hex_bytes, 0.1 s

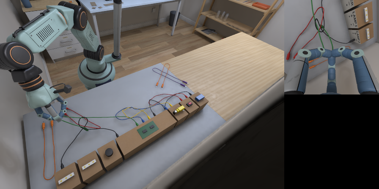R -296 471 246, 22 94 -26, -34 -17 -92, 0, tips 0 -7 134, 6 3 136, -6 4 135. Base. Camera 636, 5 78 63, 100 -6 0

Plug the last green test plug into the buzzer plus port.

800800800800800800FFF800800800800800800800800800800800800
